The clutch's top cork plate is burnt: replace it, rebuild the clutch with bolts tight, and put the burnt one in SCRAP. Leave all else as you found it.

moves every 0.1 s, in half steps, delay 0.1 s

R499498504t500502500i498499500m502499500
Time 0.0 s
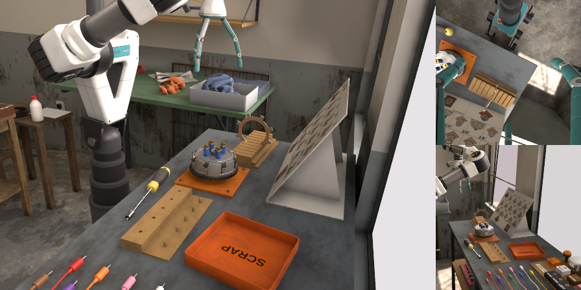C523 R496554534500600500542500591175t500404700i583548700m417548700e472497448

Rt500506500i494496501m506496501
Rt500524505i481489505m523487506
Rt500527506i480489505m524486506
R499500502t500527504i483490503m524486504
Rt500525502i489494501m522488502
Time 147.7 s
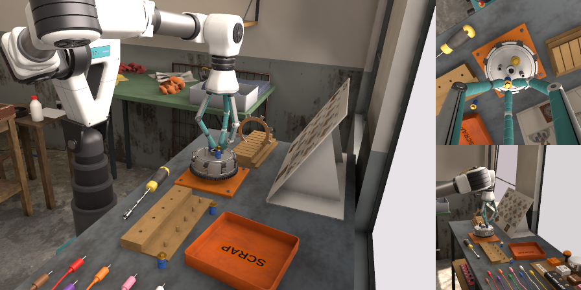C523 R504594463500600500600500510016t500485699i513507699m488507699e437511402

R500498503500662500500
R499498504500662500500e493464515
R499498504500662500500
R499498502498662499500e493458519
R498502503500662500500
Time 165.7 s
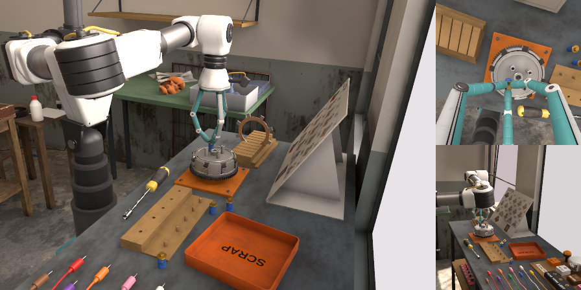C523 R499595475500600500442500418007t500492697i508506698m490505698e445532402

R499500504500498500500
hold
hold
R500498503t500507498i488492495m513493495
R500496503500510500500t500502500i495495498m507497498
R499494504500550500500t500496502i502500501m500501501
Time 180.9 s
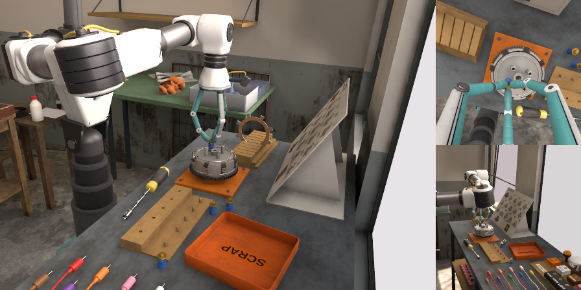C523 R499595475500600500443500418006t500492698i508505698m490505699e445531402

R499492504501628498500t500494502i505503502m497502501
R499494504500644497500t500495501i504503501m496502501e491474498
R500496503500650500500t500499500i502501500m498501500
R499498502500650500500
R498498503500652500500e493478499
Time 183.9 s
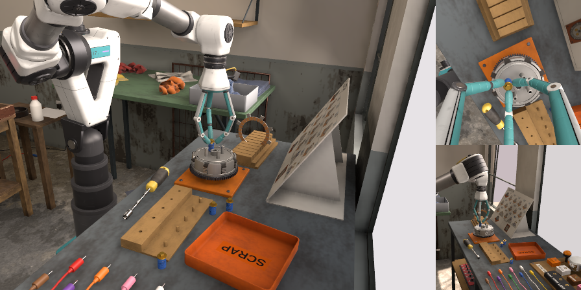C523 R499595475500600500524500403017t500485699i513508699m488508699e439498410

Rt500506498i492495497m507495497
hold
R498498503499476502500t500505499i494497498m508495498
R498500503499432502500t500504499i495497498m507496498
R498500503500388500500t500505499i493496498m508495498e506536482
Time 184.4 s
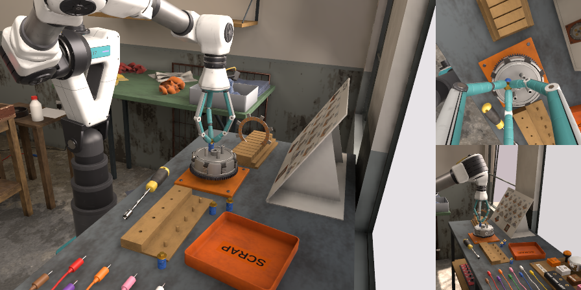C523 R499595475500600500525500403008t500490698i508504697m490506698e439498410

R499500502500362500500t500506498i491494497m510494496
R499500502500352500500t500507498i490494496m512493496
R499502502500350500500t500508497i489493495m514493494e506542479
R499502502500348500500t500509497i487493495m515493494
R499502502500348500500m516493494
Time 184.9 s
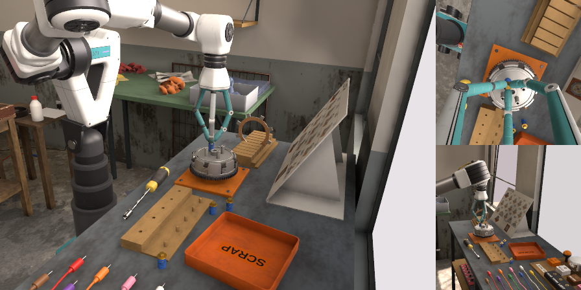C523 R499595475500600500590500457007t500490698i508504698m490505698e440505407

R499500502498348499500e505540484
R500502500498348499500m515492494
R500500500498348499500e504534488
R502502501499348502500
R502502501499348502500
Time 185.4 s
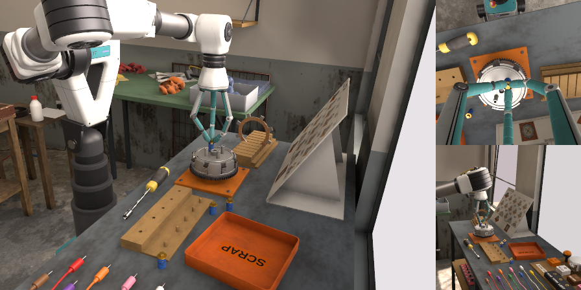C523 R499595475501600500583499556006t500490698i508504698m490505698e441512404

R502500501499348502500e506532492
R503500500500348500500
R503500502500348500500
R503500502498348499500e503532490
R503500502498348499500
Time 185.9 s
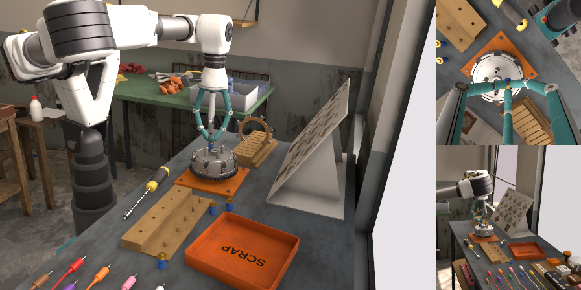C523 R499595475500600500493500600007t500490698i508504698m491505698e443519403

R503500502498348499500e504526495
R502502504500348500500
R502502504500348500500e502526494
R502500504500348500500
R502500504500348500500
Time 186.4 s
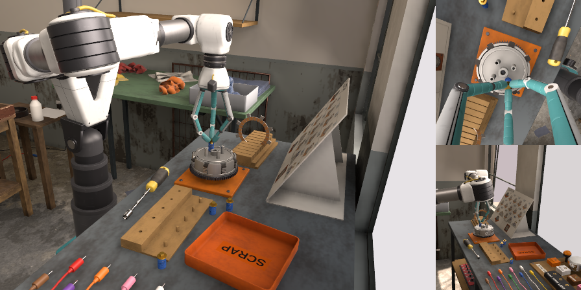C523 R499595474500600500410500545006t500491698i508504698m491506699e444524402

R502500504500348500500e501528493
R501500506501348498500
R499500504501348498500
R499500504500374500500e499522494
R499500504500418500500
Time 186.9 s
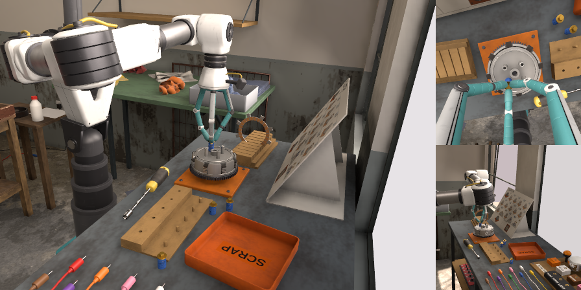C523 R499595474500600500416500445006t500491698i508505698m491506699e445529402

hold
hold
hold
hold
R499498504
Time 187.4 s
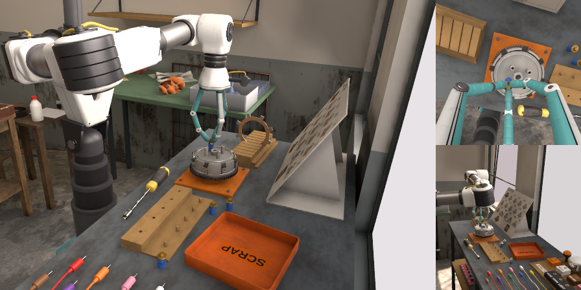C523 R499595475500600500441500419006t500491698i508505698m491506699e445530402

Rt500504498i492495496m509494495
R499494504t500496501i501501500m500500499
Rt500490502i508505501m493503501
Rt500489502i509505502m492504501
R499500502t500493501i507504501
R499508502t500498500
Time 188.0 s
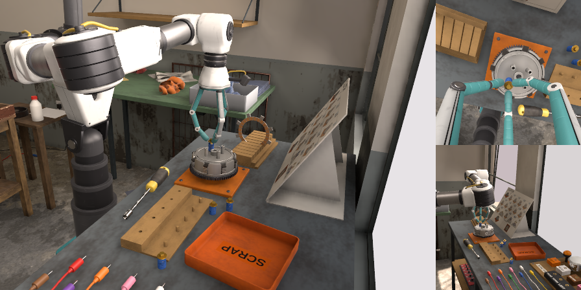C523 R499594475500600500441500419022t500482699i514508699m485508699e445530402

R499518502
R499522502t500501500
R500522503
hold
hold
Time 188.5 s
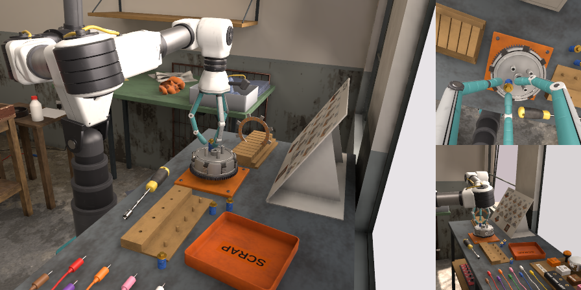C523 R499597475500600500441500419027t500481699i517510699m483510699e445532401

R498500503
hold
hold
hold
R500498503t500505500i496497500m505497500
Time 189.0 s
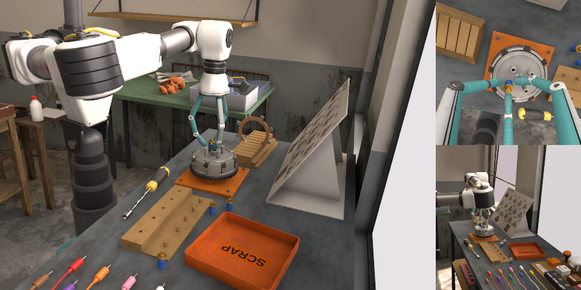C523 R499598475500600500441500419027t500481699i517510699m483510699e445533401

Rt500510500i491494500m509495500
Rt500503499i495497499m505497499
Rt500501500i499500500m501500500
Rt500504499i495497498m505497498
Rt500510497i488493496m512493496
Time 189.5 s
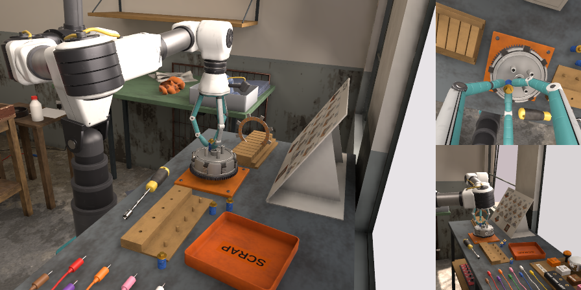C523 R499598475500600500441500419015t500487699i512507699m488507699e445533401

Rt500514495i482490493m518490493
hold
Rm517490493
R499494502
R499490502
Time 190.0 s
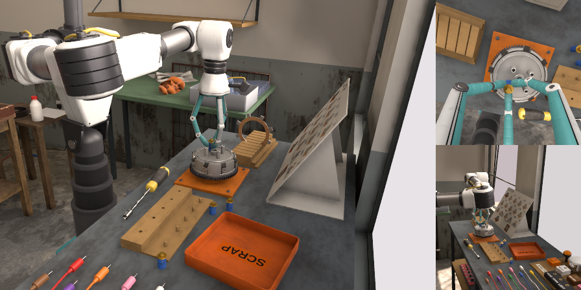C523 R499598475500600500441500419011t500489698i511506699m489506699e445533401

R499488502
R499488504
R499488504
R499484504
R499476502
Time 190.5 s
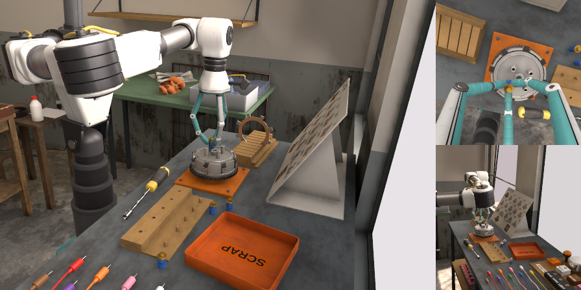C523 R499597475500600500441500419011t500489698i511506699m489506699e445532401

R499466502
R498452503e494472501
R502450494498510499500
R509454479498532499500
R521470450500564500500
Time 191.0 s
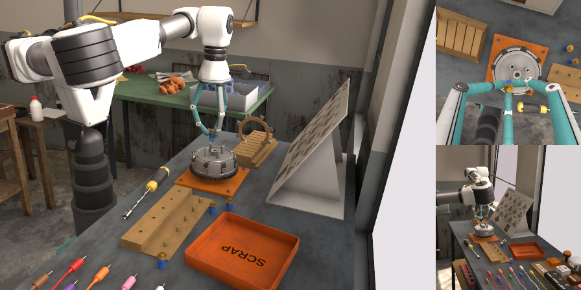C523 R499589474500600500439500421011t500489698i511506699m489506699e445528402

R535482419500598500500e465490473
R542498396500622500500e462496471
R547510387500634500500e462500471
R546528389500638500500e465506473
R544548395498640499500e470518474
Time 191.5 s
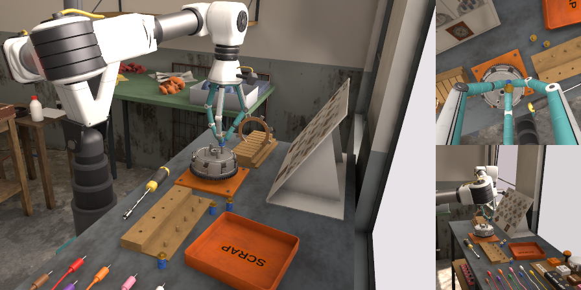C523 R507588457500600500402500481011t500489698i511506699m489506699e439525398

R543564399498640499500e480528480
R540574402498642499500e483530482
R541578401498642499500
R540578402498642499500
R536572411498630499500
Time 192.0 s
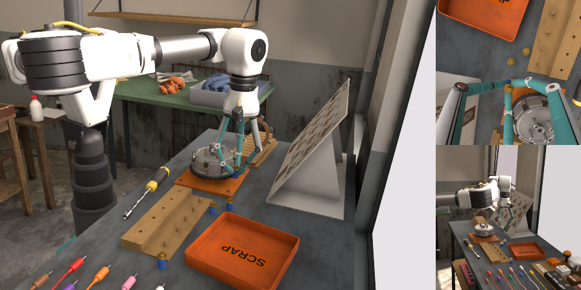C523 R516601436500600500429500571011t500489698i511506699m489506699e434529394

R531560428498608499500e502530497
R522546449498576499500t500512496i483490493m518491493e501520498
R511538473498544499500
R503528490
hold
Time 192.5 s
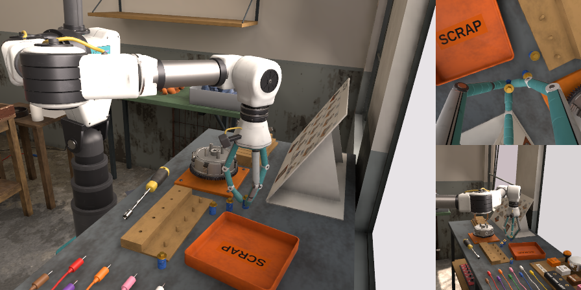C523 R521613423500600500483500599011t500489699i511506699m490507699e434535393

hold
R499500504
hold
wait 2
R498504503
R498510503i482491492m517490492
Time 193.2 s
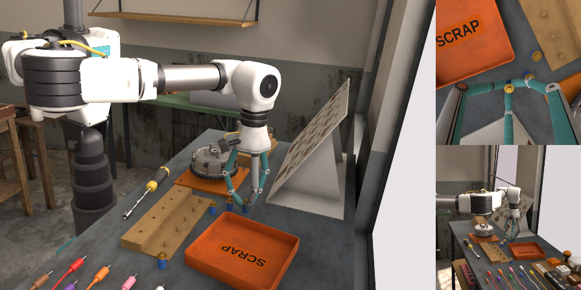C523 R521615423500600500485500599011t500489699i511506699m490507699e434536393

R498516503
R499516502
R499512502
hold
hold
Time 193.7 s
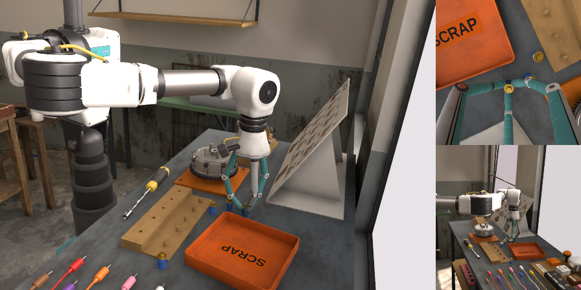C523 R521618423500600500484500599011t500489699i511506699m490506699e434538392

hold
Rt500506498i491495497m509495497
Rt500501500i500500501m500500501
Rt500499500i501500500m499500500
Rt500498500i501501500m499501500
Rt500498500i501501499m499501499
Rt500497500i502501500m498501500
Rt500495500i504502500m496502500
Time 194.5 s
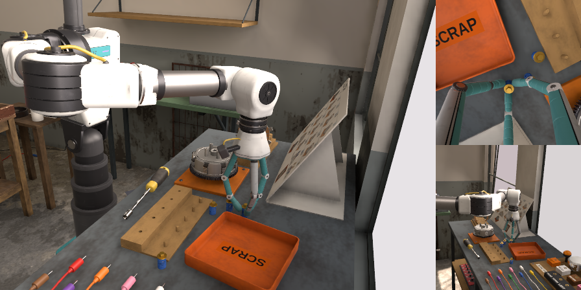C523 R521618423500600500485500599016t500486699i513507699m487508699e434538392

hold
Rt500497500
Ri501501500
R499492504
R499486504m499500500
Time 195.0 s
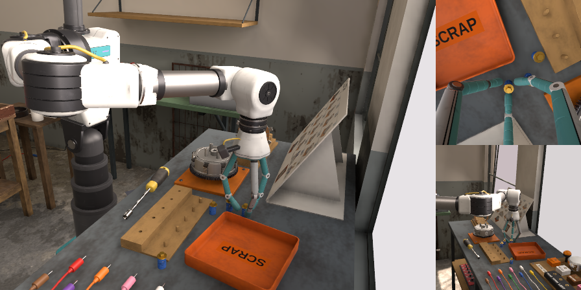C523 R521618423500600500484500599025t500481699i517510699m484510699e434538392

R499468504
R500446503
R497428508
R491420518e496462502
R490432523
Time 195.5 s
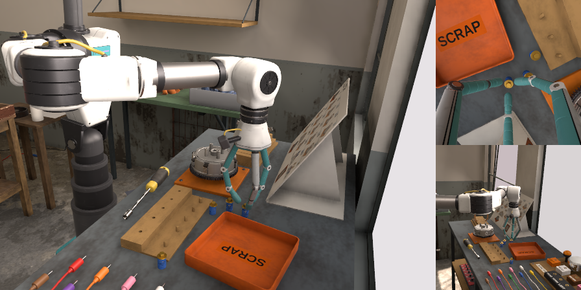C523 R521611423501600500485500599026t500481699i517510699m483510699e434535393

R493454519
hold
hold
hold
R490486523500486500500t500496500i503502500m497502500
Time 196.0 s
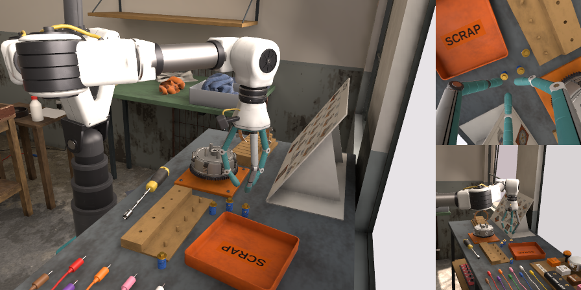C523 R520603426500600500484500599026t500481699i517510699m483510699e434530393

R480472548500470500500t500490500i508504500m492505500
R465452584500448500500t500486500i512507500m488507500
R453442613500430500500t500484500i515508500m486508500
R444446634500418500500t500484500i515509500m486509500e513470515
R440462646500414500500t500484500i515509500m485509500
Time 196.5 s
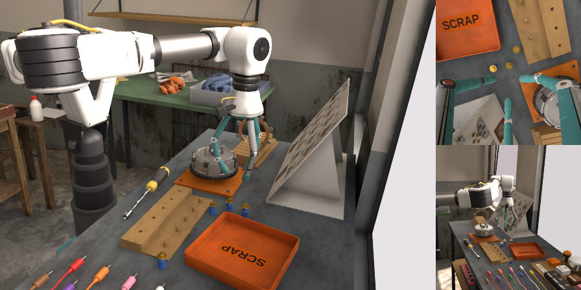C523 R516597436501600500462501593056t500465699i529517699m470517699e434528394

R437480651500412503500t500484500i515509500m485509500
R439496648500414503500t500487500i512507500m488507500
R451518616500426503500
R467538578502442501500
R482546539502464501500
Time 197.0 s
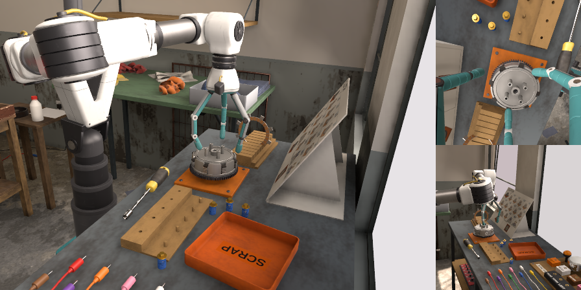C523 R504593464500600499417501556104t500442699i550529700m450529700e440525399

R492544517m499500500e502524497
R495532506
R498520503
hold
hold
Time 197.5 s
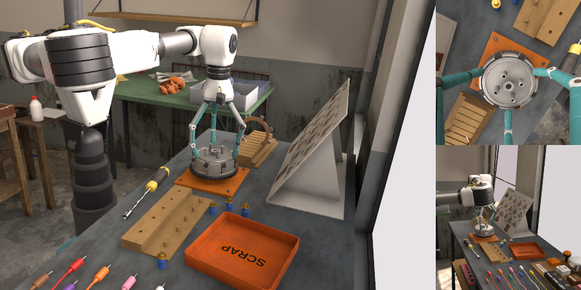C523 R502601469500600500409500542105t500441699i551530699m449529700e442529400

R500500503
hold
Ri501500500
hold
R499500502t500506500i495497500m505497500
R497500500t500512500i490494500m510495500
R497502500t500501500i498499500m502499500
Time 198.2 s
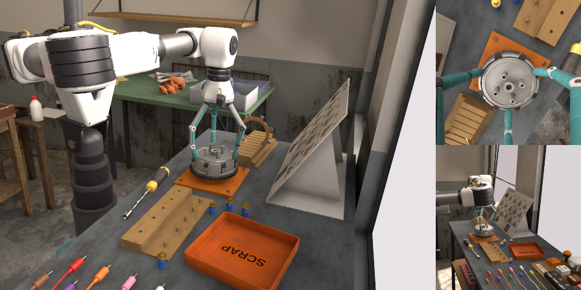C523 R502602469500600500409500542104t500443699i551530699m449529700e442530400

Rt500502500i496497500m507496500
Rt500504500i494496500m510495500
Rt500505500
hold
Rm511494500
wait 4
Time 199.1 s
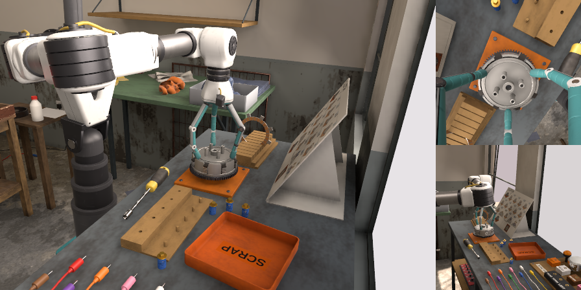C523 R502602469500600500409500542097t500447699i546527699m449529700e442530399

hold
hold
hold
hold
hold
hold
Ri494498500
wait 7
R499498502
hold
hold
Rt500508500i491494500m512494499
Rt500510499i490493499m510494499
Rt500508499m511494499
